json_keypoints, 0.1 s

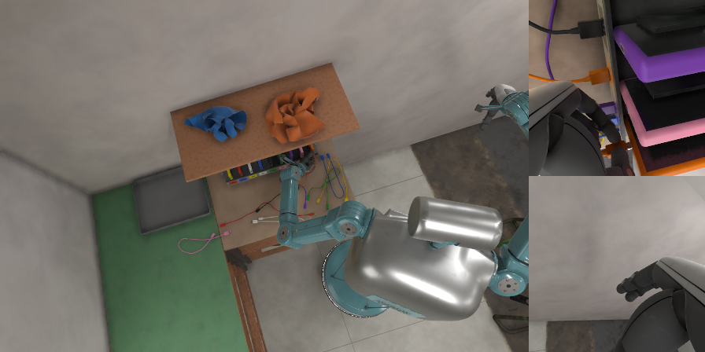R 471 -23 654, 0 0 -100, 100 0 0, 96, tips 15 -12 123, 21 106 124, 4 106 125. L 378 477 94, 95 -29 -8, 11 9 99, 1, tips 17 -35 106, 18 -58 108, 7 -45 63. Base. Camera -260 317 1653, 27 21 -94, 39 -92 -9
{"right": {"points": [471.4, -23.3, 774.4, 413.2, -23.5, 654.5, 529.2, -23.4, 654.3], "thumb": [15.0, -12.0, 123.1], "index": [21.2, 105.6, 124.3], "middle": [4.0, 106.3, 125.3]}, "left": {"points": [263.5, 512.0, 103.8, 379.1, 478.0, 104.8, 376.8, 476.2, 84.1], "thumb": [16.7, -35.4, 106.2], "index": [18.3, -57.9, 108.0], "middle": [6.6, -44.5, 62.9]}, "base": [0.0, 0.0, 0.000]}

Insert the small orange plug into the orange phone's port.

{"right": {"points": [472.7, -22.5, 774.0, 414.3, -22.7, 654.1, 530.3, -22.6, 653.8]}, "left": {"points": [267.8, 513.3, 104.8, 383.4, 479.4, 104.2, 381.6, 479.5, 84.3], "thumb": [20.4, -53.0, 96.1], "index": [22.4, -41.8, 97.9], "middle": [6.6, -44.5, 63.7]}, "base": [0.1, 0.0, 0.000]}
